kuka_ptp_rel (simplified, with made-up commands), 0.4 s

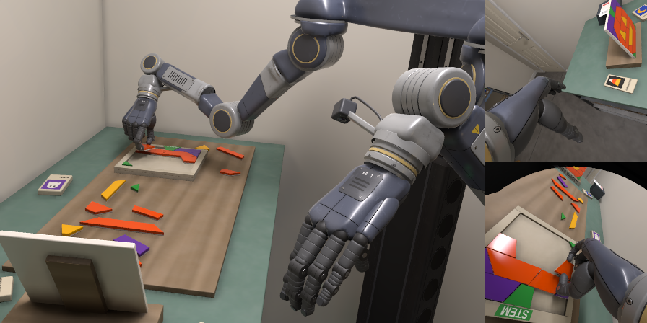R joints 70 48 5 55 33 -115 -100, 313 -600 48, -1 0 -100, 77 63 0, 18, tips 18 24 107, 17 68 108, 6 45 62, -10 42 56, -22 42 51. L joints 52 55 -49 105 40 -97 20, 517 277 199, 0 0 -100, -100 0 0, 96, tips 15 12 123, 21 -106 124, 4 -106 125, -13 -107 122, -28 -104 102. Torso joints 621. Base. Camera 911 596 517, -58 -73 -35, -80 60 7

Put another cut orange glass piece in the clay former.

R: PTP_REL {A1 -0.37, A2 3.54, A3 -1.72, A4 -7.38, A5 -0.24, A6 0.97, A7 -5.59}
R: GRIP(2.2)
L: PTP_REL {A1 0.02, A2 0.00, A3 0.01, A4 0.10, A5 0.01, A6 -0.06, A7 0.03}
